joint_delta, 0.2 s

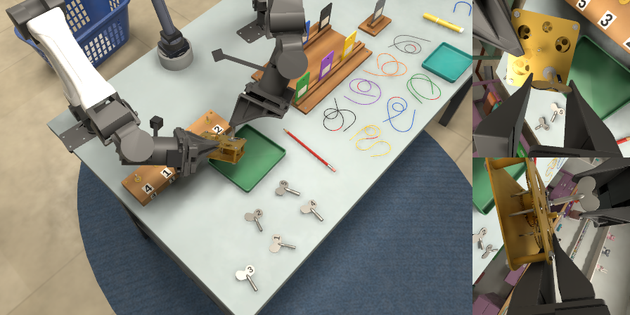R joints 1 -2 130 -4 34 26, 406 -144 147, 46 83 -31, -37 50 78, 5. L joints 35 23 85 38 63 74, 388 -70 154, 16 -66 -74, -44 62 -65, 43. Camera 857 -385 898, -44 29 -85, 62 79 -5

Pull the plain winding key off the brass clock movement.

R500500500498498502499 L500506482521502500490
